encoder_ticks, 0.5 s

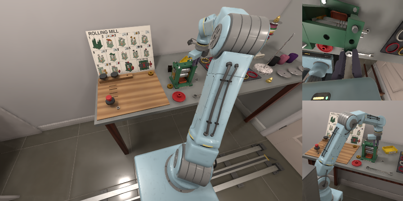R joints 32 28 7 82 -27 82 107, 541 -249 160, 0 0 -100, 42 -91 1, 16. Torso joints 375. Base. Camera 14 166 557, 61 -16 -78, -25 -97 0
2408,2365,2123,2987,1740,2984,3265,16,375,0,0,2048

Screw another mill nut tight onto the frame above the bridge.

2409,2366,2124,2981,1737,2991,3256,31,375,0,0,2048
